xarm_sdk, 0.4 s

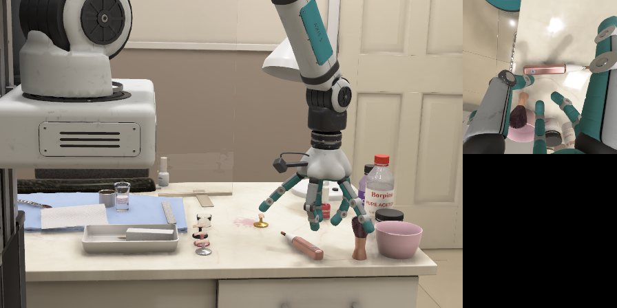R 501 362 71, 0 0 -100, 61 79 0, 43, tips 0 -30 147, 113 -36 129, 17 24 146, -17 24 146, -113 -36 129. Camera 158 -1004 504, 11 97 -21, 99 -11 3
arm.set_servo_cartesian([501.0, 362.1, 71.3, -180.0, 0.0, 142.1])
arm.set_gripper_position(229)
arm.move_thumb(0.0, -29.5, 147.0)
arm.move_index(112.8, -36.4, 129.0)
arm.move_middle(17.1, 23.6, 146.4)
arm.move_ring(-17.1, 23.6, 146.4)
arm.move_little(-112.7, -36.5, 129.0)

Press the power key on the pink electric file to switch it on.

arm.set_servo_cartesian([484.9, 349.7, 130.2, -180.0, 0.0, 142.1])
arm.set_gripper_position(407)
arm.move_thumb(0.0, -47.3, 146.8)
arm.move_index(112.0, -36.2, 129.7)
arm.move_middle(27.8, 38.7, 146.4)
arm.move_ring(-27.6, 38.7, 146.4)
arm.move_little(-112.0, -36.3, 129.7)
